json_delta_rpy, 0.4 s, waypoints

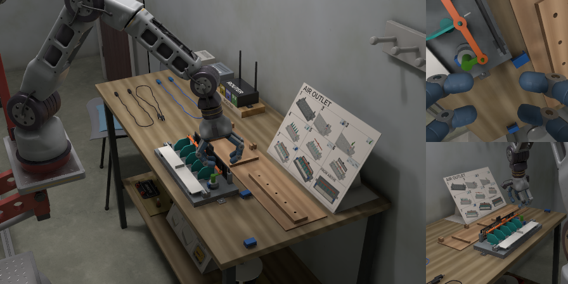R 757 -416 111, 10 -22 -97, 89 -41 19, 41, tips 19 -29 131, 18 28 130, -18 28 131, -18 -29 130. Base. Camera 175 -1574 980, 37 77 -52, 90 -44 -1

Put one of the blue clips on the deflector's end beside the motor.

{"arm": {"position": {"x": 43.1, "y": -56.3, "z": -45.0}, "rotation": {"roll": -7.5, "pitch": 7.5, "yaw": 22.7}, "thumb": {"thumb_x": 0.0, "thumb_y": 0.1, "thumb_z": 0.0}, "index": {"index_x": 0.0, "index_y": -0.2, "index_z": -0.1}, "middle": {"middle_x": 0.0, "middle_y": -0.2, "middle_z": -0.1}, "ring": {"ring_x": 0.0, "ring_y": 0.6, "ring_z": -0.1}}, "base": {"forward": 0.0, "left": -0.1, "turn_left": 0.0}}
